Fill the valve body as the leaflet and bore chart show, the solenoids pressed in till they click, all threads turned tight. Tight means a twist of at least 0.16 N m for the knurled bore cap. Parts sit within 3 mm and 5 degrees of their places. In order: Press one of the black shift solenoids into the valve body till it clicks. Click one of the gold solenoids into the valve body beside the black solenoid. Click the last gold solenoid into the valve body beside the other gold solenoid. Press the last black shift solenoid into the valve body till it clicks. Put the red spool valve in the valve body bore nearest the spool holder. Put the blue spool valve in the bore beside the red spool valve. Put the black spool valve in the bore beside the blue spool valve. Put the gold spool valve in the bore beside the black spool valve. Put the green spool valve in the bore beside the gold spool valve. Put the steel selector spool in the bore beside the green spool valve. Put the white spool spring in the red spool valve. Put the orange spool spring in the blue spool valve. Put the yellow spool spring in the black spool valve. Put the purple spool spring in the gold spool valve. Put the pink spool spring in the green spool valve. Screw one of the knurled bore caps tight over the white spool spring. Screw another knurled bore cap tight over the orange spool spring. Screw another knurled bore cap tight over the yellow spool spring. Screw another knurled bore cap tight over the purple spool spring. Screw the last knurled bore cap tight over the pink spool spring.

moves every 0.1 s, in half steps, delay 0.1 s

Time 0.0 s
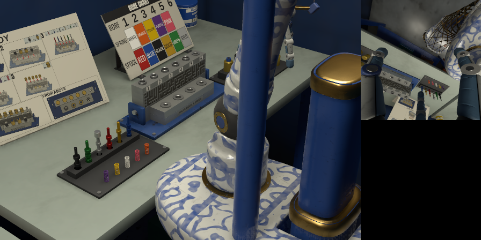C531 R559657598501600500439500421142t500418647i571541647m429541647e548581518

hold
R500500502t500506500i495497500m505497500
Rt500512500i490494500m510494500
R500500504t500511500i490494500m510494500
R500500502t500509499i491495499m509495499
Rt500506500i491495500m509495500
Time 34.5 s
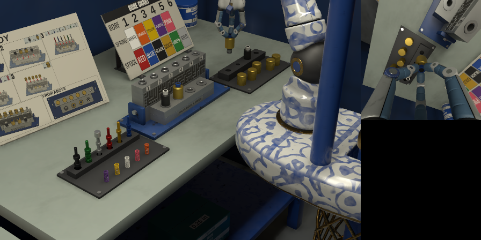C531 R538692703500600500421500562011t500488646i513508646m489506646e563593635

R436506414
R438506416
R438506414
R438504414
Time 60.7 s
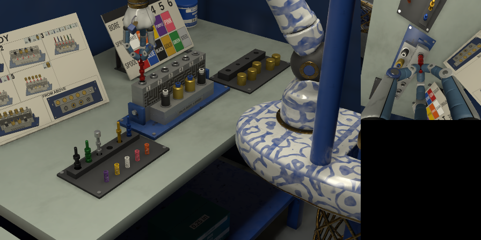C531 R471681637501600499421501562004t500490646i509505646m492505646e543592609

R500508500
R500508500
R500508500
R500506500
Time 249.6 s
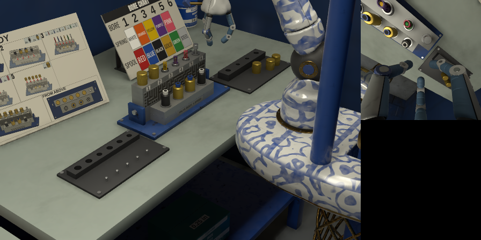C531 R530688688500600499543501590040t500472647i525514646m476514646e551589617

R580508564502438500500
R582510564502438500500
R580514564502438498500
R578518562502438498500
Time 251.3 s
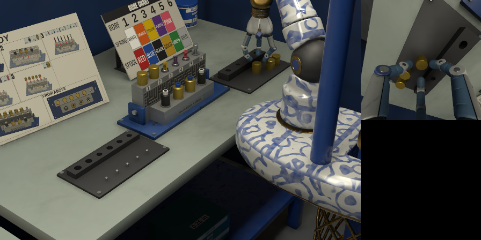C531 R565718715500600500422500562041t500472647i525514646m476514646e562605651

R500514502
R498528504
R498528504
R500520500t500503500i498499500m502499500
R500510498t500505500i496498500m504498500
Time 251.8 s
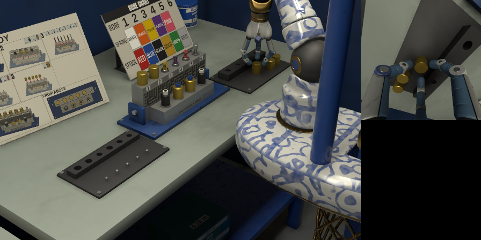C531 R565723716500600500422500562040t500472647i525514646m476514646e562608653

R500504500t500505500
Rt500505500i496498500m504498500
Rt500505500i496498500m504498500
Rt500505500i496498500m504498500
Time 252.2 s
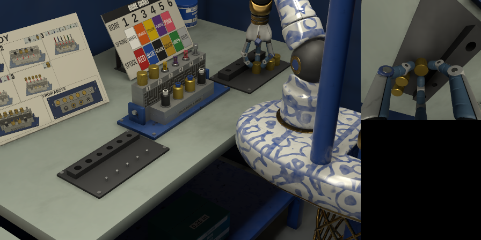C531 R565724716500600500422500562030t500478647i521512646m480512646e562608653

Rt500501500i500499500m504498500
Rt500505498i494496498m505497498
Rt500513494i484490492m515491492
Rt500516492i480488489m518489489
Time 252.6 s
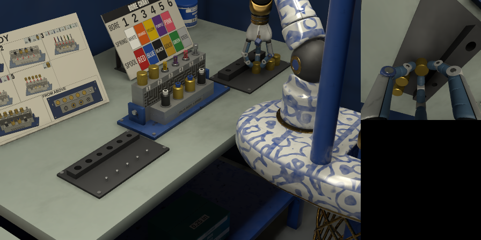C531 R565724716500600500422500562027t500480647i520511647m482511647e562608653

hold
R498490498498492500500
R498474498498476500500
R490458492500458500500m517491490
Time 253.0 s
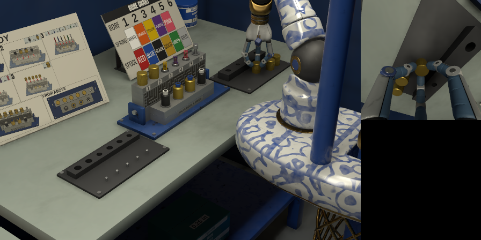C531 R565722716500600499419500558024t500482646i519511646m483509646e563607652

R478444482500440500500t500515493i480488489m519490490
R464440470500430500500t500517491i477487486m521489487
R452444462500428500500t500519490i475486484m523488486
R442450456500428498500t500520489i474485483m524487485
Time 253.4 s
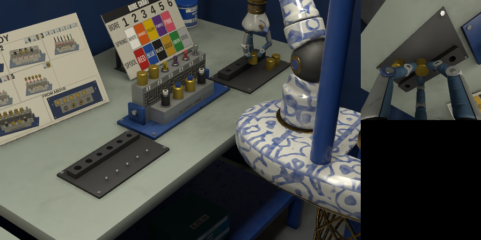C531 R559710711500600500401500515024t500482646i519511646m483510646e565598644

R434454450498428498500
R428456444498426500500m525487485
R428460444498428500500
R424460442498428500500
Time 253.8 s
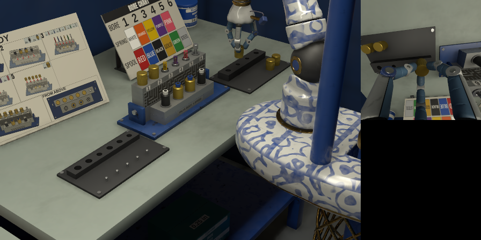C531 R544700699500600500409500459024t500482646i519511646m483510646e565591633

R426460444498430500500
R426460444498428500500
R426460444498428500500
R424460444500428500500
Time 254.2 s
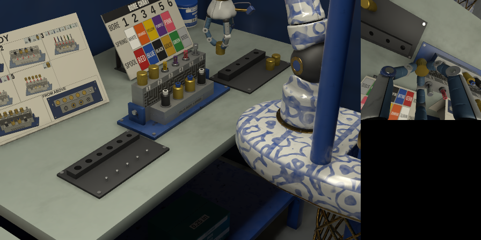C531 R527691687500600500444500417024t500482646i519511646m483510646e565588626

R426460444500428500500
R426458442498428500500
R426460444498428500500
R424462442498426500500
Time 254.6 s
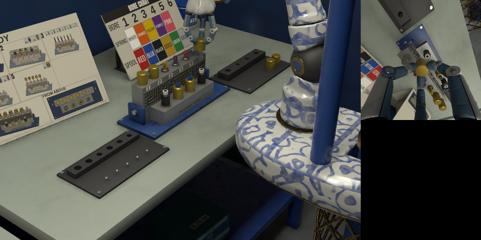C531 R513683676501600501489501401024t500482646i519511646m483510646e564586622

R426466444498428500500t500519490i473485483m525488485
R426478444500430502500
R430498448500430502500
R444518458498432500500e470512504
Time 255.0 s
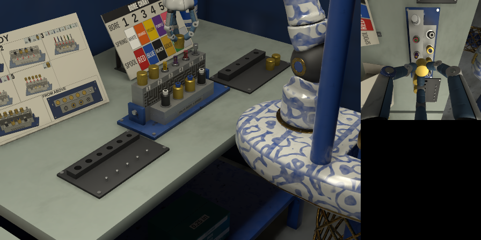C531 R494676661500600501550501414024t500482646i519511646m483510646e559587621

R464536474498440500500e476512508
R482538486500458502500
R494528496500476502500
R500514500500488500500
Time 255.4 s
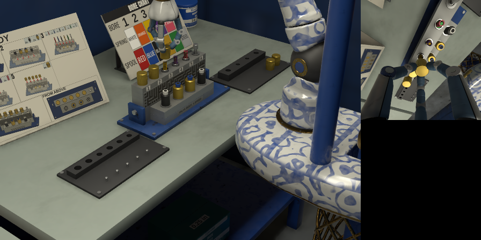C531 R487683656500600500580500440024t500482646i519511646m483510646e555590623

Rt500513494i480489488m519493490
R502500500i480489489m518493491
hold
hold
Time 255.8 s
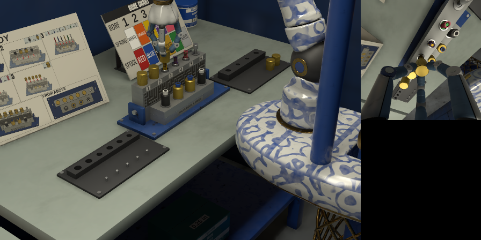C531 R487684656500600500582500442024t500482646i519511646m483511646e555590623

hold
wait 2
R500502500
R498506502
R498510502500500498500
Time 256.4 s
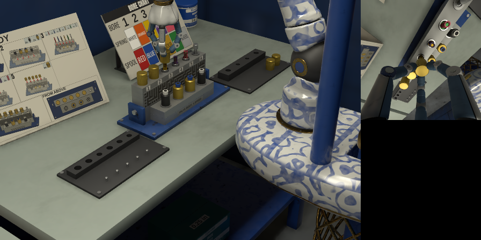C531 R487685656500600500582500442024t500482646i519511646m483511646e555590623

R500510502
R500510500
R500510500
R500510500
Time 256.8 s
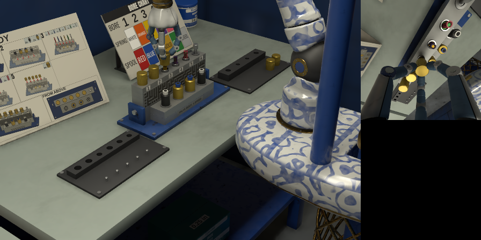C531 R487688656501600500582499442024t500482646i519511646m483511646e554591624

R500510500
R500508500
R500508500
R500510500
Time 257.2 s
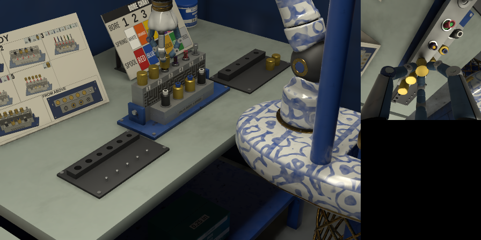C531 R487689656501600500582499442024t500482646i519511646m483511646e553591624

R500510500
R500510500t501512495i479489488
R500510500
R502510500
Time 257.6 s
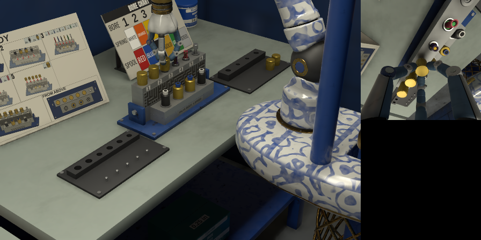C531 R487692657501600500582499442024t500482646i519511646m483510646e552592625

R500510500t501514494i478489487m519492490
R500498498t501517491i475487484m523490487
hold
Rt501517491
